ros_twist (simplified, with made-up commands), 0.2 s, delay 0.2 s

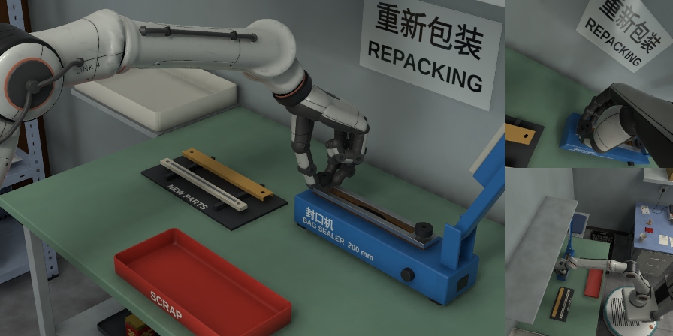R 754 -182 100, -1 -1 -100, 89 -46 -1, 22, tips 21 45 177, 34 88 178, 9 89 178, -14 57 93, -30 55 84. Base. Camera -336 -787 791, 72 50 -48, 57 -82 0

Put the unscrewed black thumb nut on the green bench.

twist: {linear: {x: 0.000, y: 0.000, z: 0.000}, angular: {x: 0.00, y: 0.00, z: 0.26}}
gripper: {position: 0.005}
thumb: {thumb_x: 0.000, thumb_y: 0.000, thumb_z: 0.000}
index: {index_x: 0.000, index_y: -0.005, index_z: -0.004}
middle: {middle_x: 0.000, middle_y: 0.000, middle_z: 0.000}
ring: {ring_x: 0.000, ring_y: 0.000, ring_z: -0.015}
little: {little_x: -0.001, little_y: 0.008, little_z: -0.013}
cmd_vel: {linear: {x: 0.000, y: 0.000}, angular: {z: 0.00}}
